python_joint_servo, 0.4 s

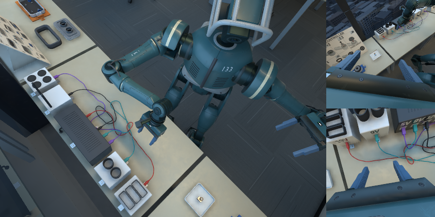R joints 74 32 -73 113 -120 105 92, 463 -120 155, 32 -12 -94, -33 -94 0, 70. L joints -11 69 69 122 -59 95 -37, 306 359 403, 57 -60 -56, -82 -45 -35, 110. Torso joints 331. Base. Camera 760 -4 1038, -46 -11 -88, -45 88 12
right.servo_j([1.292, 0.562, -1.271, 1.972, -2.094, 1.828, 1.607])
right.gripper.move(0.070)
left.servo_j([-0.186, 1.198, 1.196, 2.126, -1.026, 1.654, -0.648])
left.gripper.move(0.110)
torso.move(0.331)
base.move(0.000, 0.000, 0.000)

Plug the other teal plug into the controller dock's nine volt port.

right.servo_j([1.334, 0.567, -1.302, 1.983, -2.049, 1.816, 1.642])
left.servo_j([-0.185, 1.200, 1.197, 2.125, -1.025, 1.654, -0.647])
